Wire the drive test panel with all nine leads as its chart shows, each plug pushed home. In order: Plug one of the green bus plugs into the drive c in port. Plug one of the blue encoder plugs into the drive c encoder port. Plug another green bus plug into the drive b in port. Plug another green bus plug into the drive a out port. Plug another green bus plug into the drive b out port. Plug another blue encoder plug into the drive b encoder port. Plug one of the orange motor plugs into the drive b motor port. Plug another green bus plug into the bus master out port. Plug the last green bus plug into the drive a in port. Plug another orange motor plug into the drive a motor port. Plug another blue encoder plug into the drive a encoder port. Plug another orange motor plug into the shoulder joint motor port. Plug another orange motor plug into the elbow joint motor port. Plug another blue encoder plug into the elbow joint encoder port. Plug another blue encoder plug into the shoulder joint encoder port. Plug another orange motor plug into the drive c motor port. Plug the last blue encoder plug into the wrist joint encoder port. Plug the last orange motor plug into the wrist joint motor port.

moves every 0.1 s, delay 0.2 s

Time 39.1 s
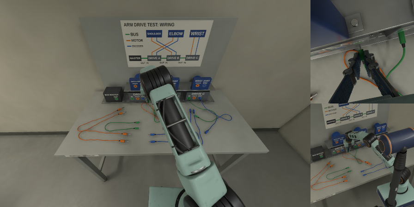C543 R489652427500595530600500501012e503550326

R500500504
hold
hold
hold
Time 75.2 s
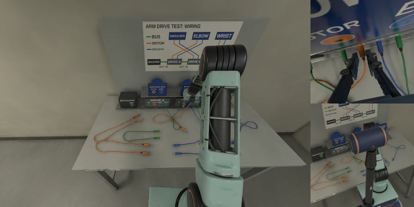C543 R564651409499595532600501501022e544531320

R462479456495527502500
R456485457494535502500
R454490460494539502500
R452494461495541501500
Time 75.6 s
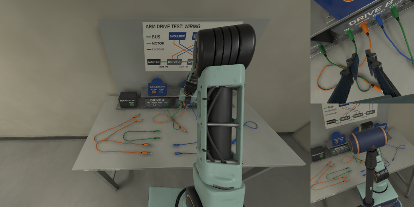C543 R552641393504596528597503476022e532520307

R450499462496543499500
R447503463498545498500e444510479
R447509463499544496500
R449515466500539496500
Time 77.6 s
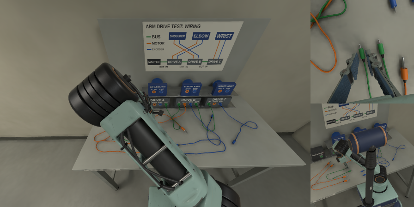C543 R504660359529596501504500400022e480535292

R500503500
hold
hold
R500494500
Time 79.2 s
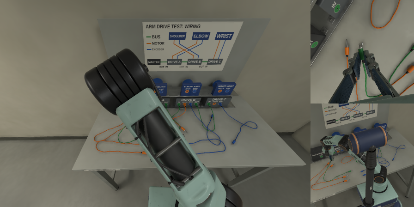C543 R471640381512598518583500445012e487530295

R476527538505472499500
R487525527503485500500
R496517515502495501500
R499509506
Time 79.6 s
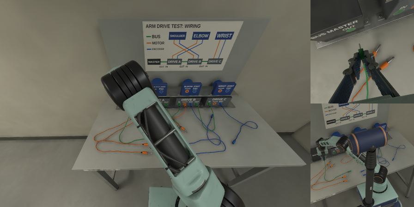C543 R457648397501596527600499497012e487540306

R500503502
hold
hold
hold
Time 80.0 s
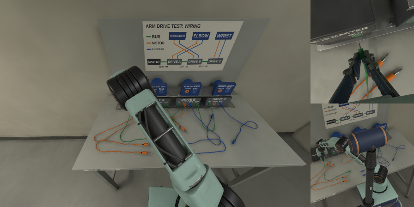C543 R455652402499596529600500502012e486544310

hold
R500499506499500500500
R500498513
R500499513
R500500510
R500500507
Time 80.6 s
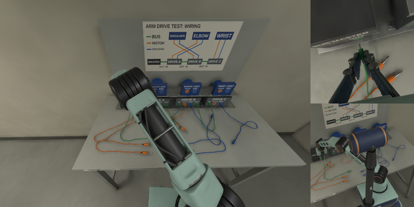C543 R455652404500596528600500502012e487546312

R500500506
R500500504
hold
hold
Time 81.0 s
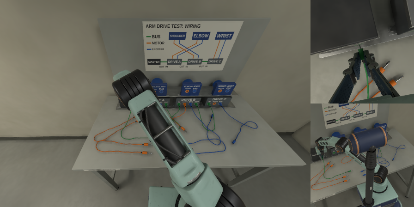C543 R455652408499596528600500502012e487548315

R500500505
R500499507
R500500508
R500500508
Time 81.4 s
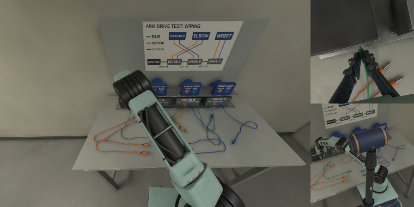C543 R455652409499596528600500502012e487549315

R500500509501500500500
R500500510
R500500510
R500500510
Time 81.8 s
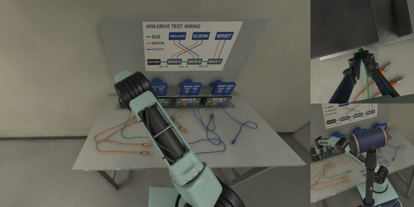C543 R455652410500596526600500502012e487550317

R500500508
R500500507
R500500504
R500500500
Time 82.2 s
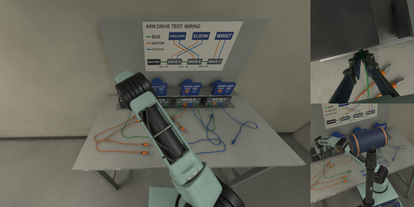C543 R455652411500597526600500502012e487552318

R500500499
hold
hold
R500500500500500500510
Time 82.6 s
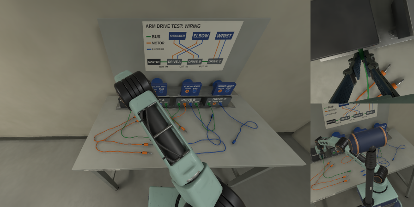C543 R455652410499596528600500502012e487550316

hold
hold
hold
R501496497
R502491491
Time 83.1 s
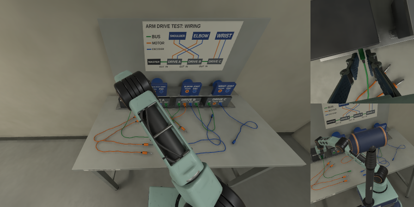C543 R455652410499596528600500502022e487550316

R507482482500501500500
R515473472499504500500
R525467465499508500500
R534467463499513500500
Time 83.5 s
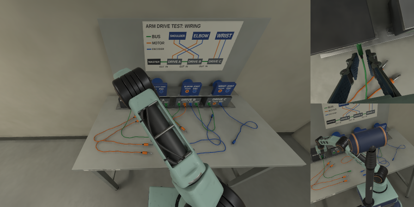C543 R457648406499596528600500501022e488544312

R541469463498518499500
R545472465498521499500
R547474466498522499500
R550477467499523499500
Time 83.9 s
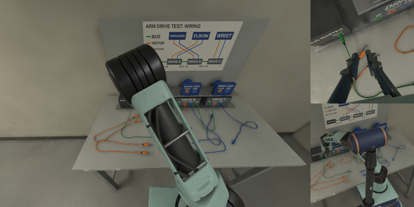C543 R471634390504596527599501483022e494527298

R552481467499523499500
R553486468500522498500e517482474
R553495471500520498500e516486478
R549506473500517499500
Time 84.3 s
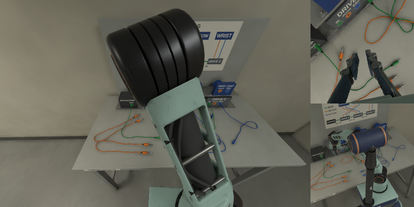C543 R492624375512596524587501452022e504515284

R537514481500512499500
R520516490
R507513497
R502507499
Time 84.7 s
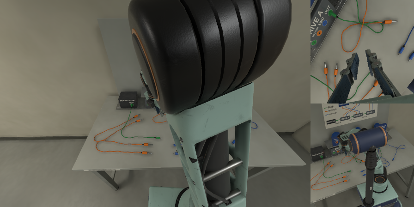C543 R512625364518596521573501432022e510511277

hold
hold
hold
hold
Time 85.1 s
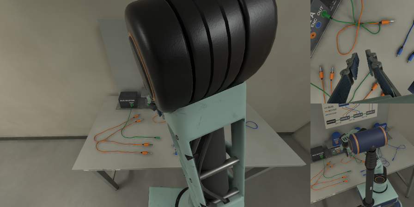C543 R514629363519596521572500431022e510511277

hold
R500500501
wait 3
B496501500
B484505500
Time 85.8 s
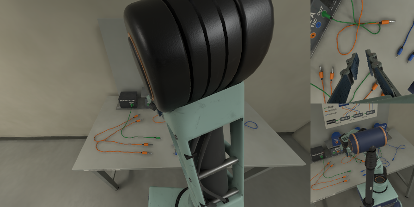C543 R514629363519596520572500431022e509511278

B470511500
B460514500
B459514500
B467512500
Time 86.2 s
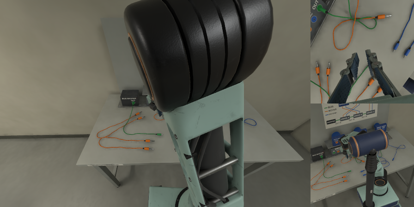C543 R514629363519596520572500431022e510511280

R500500501 B482507500
hold
hold
hold
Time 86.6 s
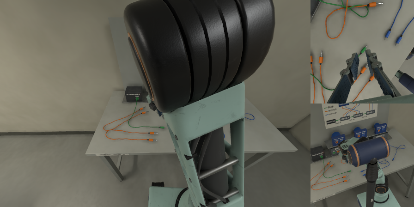C543 R514629364519596521572500431022e510511278

hold
hold
R500501500
R500507501500502500500
R500514502500507500500
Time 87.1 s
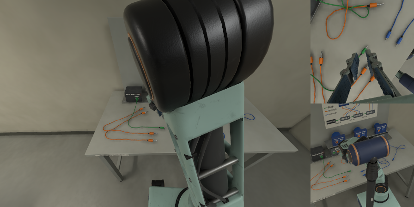C543 R514629363519596521572500431022e509511278

R500518503499518501500
R500520504499529502500
R500522504499536501500
R501523504500539499500
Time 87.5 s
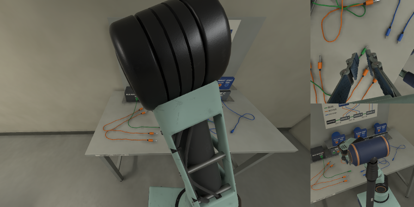C543 R514634364521596517562500422022e504514282

R500526504501538498500
R499528503501533498500
R500524502501521498500
R501518501501509499500
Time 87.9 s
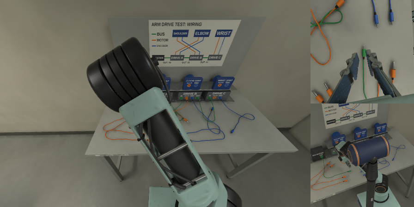C543 R513644366528596502510499401022e490527292

R500509500
hold
R500500499
hold
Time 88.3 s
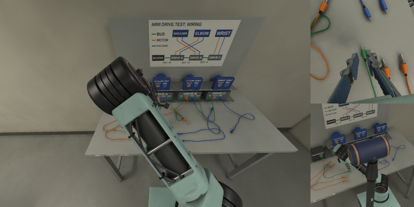C543 R513653367530595497490500401022e485534298

R500502500
R499510499499499499500
R498518499499498499500
R498518499
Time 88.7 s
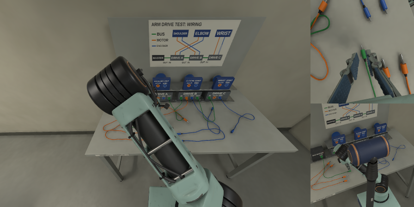C543 R513653366529596497490500400022e485534298

R500513499
R500509500
R500508500500500500478
R500505500
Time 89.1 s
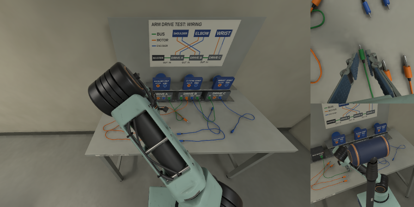C543 R513660366531595497492499400022e483538300

R500503500
hold
hold
hold
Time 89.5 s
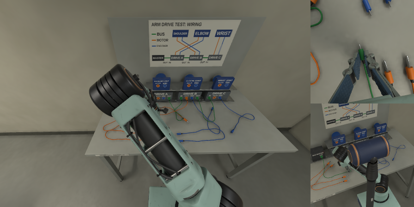C543 R513662366531595497492500400013e482539301

hold
R500494500
R499483502
R497467509500497500500
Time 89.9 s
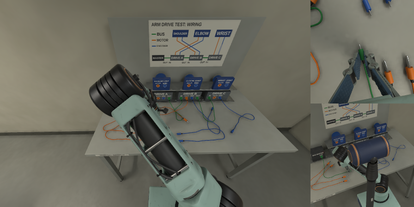C543 R513662366531595497492500400012e482539301

R494457517499491501500
R490460530498477504500
R487470542497464506500
R486482547498458506500
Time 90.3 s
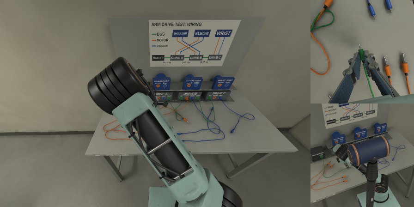C543 R511649370530595499498499400012e486533298

R486491547500455505500
R486497546502454504500
R487502545503454502500e519505520
R487508546504454500500
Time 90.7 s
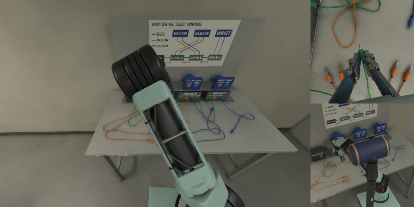C543 R506640389519598511556498417012e497530304

R488513546506455499500
R490520546507461499500
R492526543506469499500
R495525530504482499500
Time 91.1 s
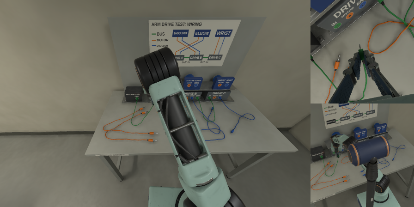C543 R500642409507597524596501471012e505534314

R498518516
R499509506
hold
R500501500500500500500
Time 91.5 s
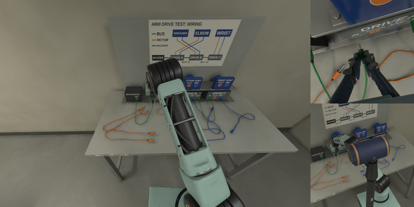C543 R498652423500595531600500501012e509543325

hold
R500500500
R499499505500499500500
R499498509499499500500
R500499510
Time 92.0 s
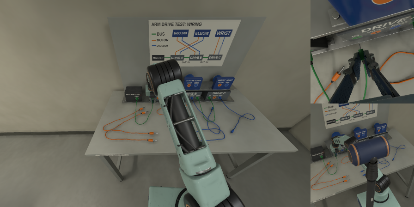C543 R498653423500595531600500501012e509544325

R500500509
R499500508
R499500506
hold
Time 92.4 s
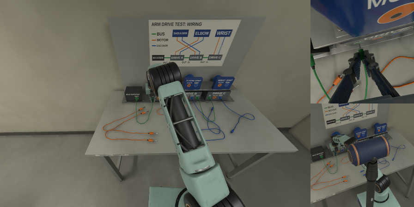C543 R498652427499595530600500502012e510548328

R500500503
hold
hold
R500500504
R500500507
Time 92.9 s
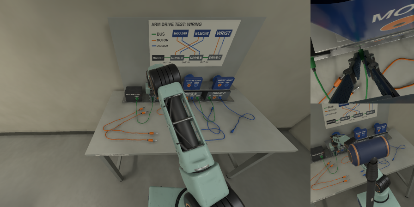C543 R498652429499596530600500502012e510549329

R500500508
R500500507
R500500509
R500500510
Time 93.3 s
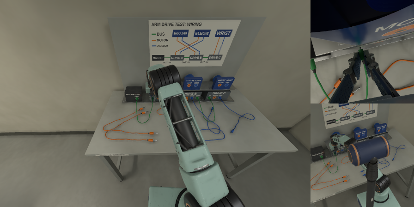C543 R498652430499596529600500502012e510550330

R499500510
R499500509
hold
R500500507
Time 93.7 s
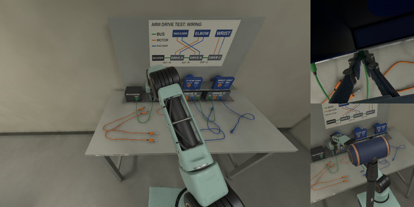C543 R498652431500596528600500502012e510552331

R500500503
R500500500
R500500499
hold
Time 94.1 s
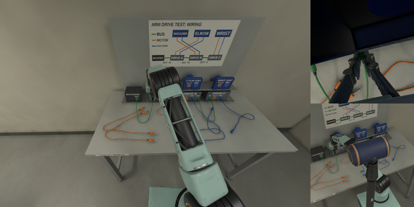C543 R498652431500596529600500502012e510552331

hold
R500500499500500500510
hold
hold
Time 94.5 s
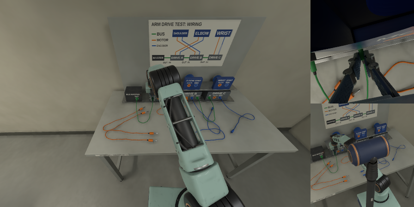C543 R498652431499595530600500502012e510551330

hold
R500499499500500500503
R500494495
R498488488500502500500
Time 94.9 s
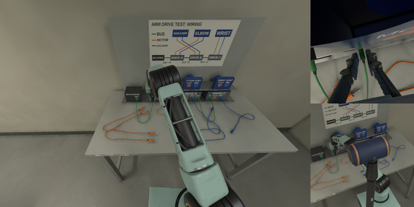C543 R498652430499595530600500502024e510550330

R493480477499511500500
R487475467497523501500
R481478465497534500500
R478486467497541499500
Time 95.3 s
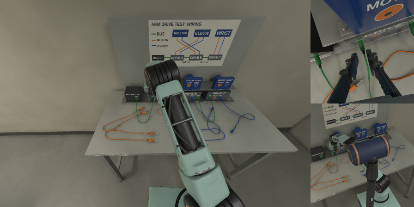C543 R496646423502596529600501490025e508544325

R475494469498544499500
R475500471500544498500
R474508473502541497500
R475514476503535496500
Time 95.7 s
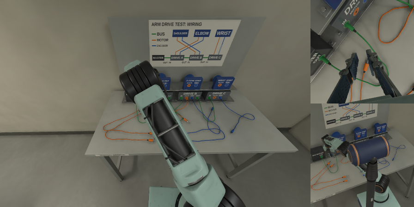C543 R486640409518596520576500435025e493542315

R483516484502522497500
R491516492501509499500
R497510497500503500500
hold
